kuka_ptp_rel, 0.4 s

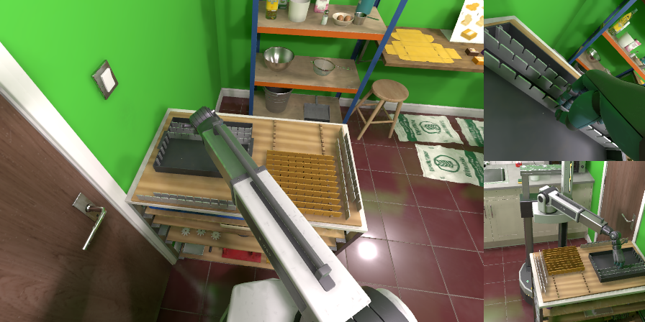R joints -39 84 183 -24 -55 43, 672 439 930, -1 1 -100, 100 7 -1, 6, tips 15 37 122, 24 57 122, 6 58 123, -8 28 65, -17 31 57. Torso joints 698. Base. Head 10 53. Camera 26 186 1669, 59 11 -80, 18 -98 0

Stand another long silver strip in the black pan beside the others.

PTP_REL {A1 0.00, A2 2.58, A3 -2.1, A4 0.69, A5 -2.37, A6 -1.25}
GRIP(6.5)
SET_index({index_x 0.1, index_y 1.0, index_z -0.1})
SET_ring({ring_x -1.0, ring_y 2.0, ring_z 8.2})
SET_little({little_x -0.6, little_y 0.5, little_z 7.1})
